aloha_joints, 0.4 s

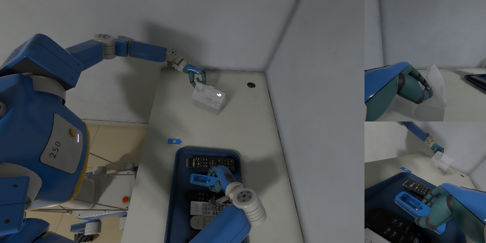R joints 56 43 -52 67 109 -75 -47, 583 -126 22, -33 8 -94, 23 97 0, 33, tips 16 23 124, 22 72 125, 4 71 125. L joints 26 69 -36 82 148 -34 -33, 624 303 79, 11 -78 -62, -95 10 -29, 0, tips 16 -37 123, 16 -59 125, 7 -44 64. Torso joints 502. Base. Camera 465 -282 719, 5 54 -84, 99 -14 -3
[0.457, 1.204, -0.628, 1.430, 2.577, -0.587, -0.576, 0.00, 0.016, -0.037, 0.123, 0.016, -0.059, 0.125, 0.007, -0.044, 0.064, 0.976, 0.752, -0.914, 1.174, 1.907, -1.315, -0.822, 0.35, 0.016, 0.023, 0.124, 0.022, 0.072, 0.125, 0.004, 0.071, 0.125, 0.502, 0.000, 0.000, 0.000]

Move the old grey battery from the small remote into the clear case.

[0.658, 1.154, -0.780, 1.288, 2.376, -0.752, -0.464, 0.00, 0.016, -0.040, 0.122, 0.016, -0.055, 0.123, 0.007, -0.044, 0.064, 0.976, 0.753, -0.913, 1.175, 1.907, -1.315, -0.821, 0.19, 0.017, 0.047, 0.117, 0.020, 0.058, 0.122, 0.004, 0.061, 0.122, 0.501, 0.000, 0.000, 0.000]
